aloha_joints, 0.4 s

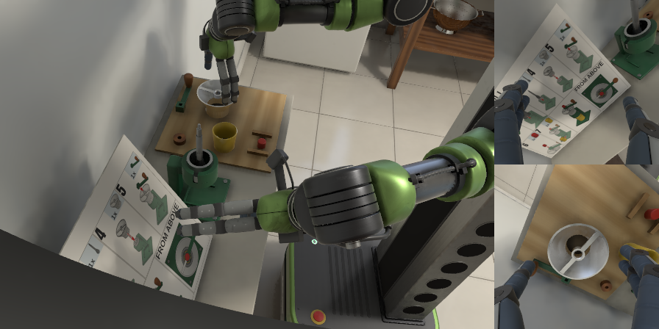R joints -15 4 88 -39 -83 -102, 509 -176 103, 0 0 -100, -48 88 0, 118, tips 0 -68 145, 12 67 147, -12 67 147. L joints 32 -13 119 34 -106 -8, 463 297 228, 79 -19 -58, -58 -52 -62, 126, tips 0 75 145, 12 -74 147, -12 -74 147. Torso joints 781. Base. Camera 444 651 782, -2 -64 -77, -100 -6 7
[0.563, -0.234, 2.069, 0.586, -1.851, -0.144, 1.00, 0.000, 0.075, 0.145, 0.012, -0.074, 0.147, -0.012, -0.074, 0.147, -0.264, 0.072, 1.537, -0.681, -1.448, -1.777, 0.94, 0.000, -0.068, 0.145, 0.012, 0.067, 0.147, -0.012, 0.067, 0.147, 0.781, 0.000, 0.000, 0.000]

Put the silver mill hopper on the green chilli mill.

[0.563, -0.234, 2.069, 0.586, -1.851, -0.144, 1.00, 0.000, 0.075, 0.145, 0.012, -0.074, 0.147, -0.012, -0.074, 0.147, -0.264, 0.069, 1.454, -0.680, -1.335, -1.785, 0.81, 0.000, -0.059, 0.146, 0.012, 0.059, 0.147, -0.012, 0.060, 0.147, 0.781, 0.000, 0.000, 0.000]
